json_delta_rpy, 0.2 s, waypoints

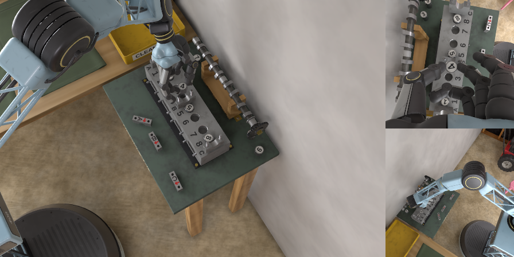R 784 117 1001, 2 -46 -89, -100 -6 1, 24, tips 0 -21 176, 30 60 178, 0 27 180, -30 -25 119. Base. Camera 457 -496 2252, 20 34 -92, 85 -53 -1

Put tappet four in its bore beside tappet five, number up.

{"arm": {"position": {"x": -0.2, "y": 6.0, "z": -37.5}, "rotation": {"roll": 2.8, "pitch": 1.5, "yaw": -2.9}, "grip": 0.06, "thumb": {"thumb_x": 0.0, "thumb_y": 11.2, "thumb_z": -4.0}, "index": {"index_x": 0.0, "index_y": 0.6, "index_z": 0.2}, "middle": {"middle_x": 0.0, "middle_y": -17.9, "middle_z": -5.6}, "ring": {"ring_x": 0.0, "ring_y": 0.0, "ring_z": -0.1}}}
